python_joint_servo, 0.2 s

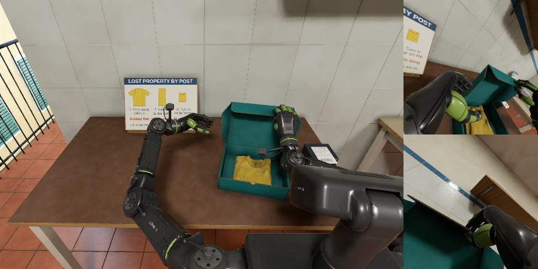R joints 72 28 -71 107 -34 -71 84, 625 -66 1094, 98 0 -22, 22 -1 98, 1, tips 17 44 122, 21 59 126, 4 60 126, -13 60 123, -29 56 110. L joints 69 43 -40 63 119 -64 22, 621 207 1037, -15 -94 -30, -99 16 -1, 61, tips 15 -9 124, 21 -85 125, 4 -85 125, -13 -86 122, -28 -88 109. Torso joints 295. Base. Camera -155 229 1572, 80 1 -60, 1 -100 -1
right.servo_j([1.259, 0.486, -1.245, 1.864, -0.593, -1.242, 1.462])
right.gripper.move(0.001)
right.move_thumb(0.017, 0.044, 0.122)
right.move_index(0.021, 0.059, 0.126)
right.move_middle(0.004, 0.060, 0.126)
right.move_ring(-0.013, 0.060, 0.123)
right.move_little(-0.029, 0.056, 0.110)
left.servo_j([1.207, 0.750, -0.699, 1.099, 2.080, -1.113, 0.392])
left.gripper.move(0.061)
left.move_thumb(0.015, -0.009, 0.124)
left.move_index(0.021, -0.085, 0.125)
left.move_middle(0.004, -0.085, 0.125)
left.move_ring(-0.013, -0.086, 0.122)
left.move_little(-0.028, -0.088, 0.109)
torso.move(0.295)
base.move(0.000, 0.000, 0.000)

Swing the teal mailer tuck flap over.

right.servo_j([1.314, 0.483, -1.188, 1.884, -0.356, -1.268, 1.350])
right.gripper.move(0.000)
right.move_thumb(0.019, 0.060, 0.114)
right.move_index(0.021, 0.052, 0.124)
right.move_middle(0.004, 0.051, 0.122)
right.move_ring(-0.012, 0.053, 0.121)
right.move_little(-0.030, 0.055, 0.110)
left.servo_j([1.207, 0.750, -0.699, 1.100, 2.080, -1.113, 0.393])
left.move_ring(-0.012, -0.085, 0.122)
